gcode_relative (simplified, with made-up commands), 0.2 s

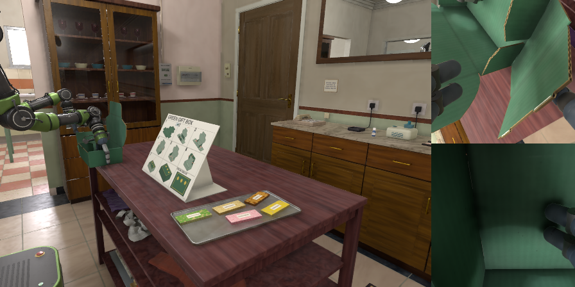R 502 -92 23, 10 -3 -99, -10 99 -4, 74, tips 0 -46 146, 12 45 147, -12 45 147. L 452 202 135, 42 -66 -63, -29 56 -78, 76, tips 0 48 146, 12 -46 147, -12 -45 146. Base. Camera 253 -1503 431, 54 81 -24, 84 -55 1

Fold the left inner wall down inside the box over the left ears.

T1 G91 G1 X0.0 Y0.0 Z0.0 A0.0 B0.0 C0.0 S82.2
T2 G91 G1 X1.7 Y-26.1 Z19.1 A0.2 B-2.5 C-2.9 S74.5
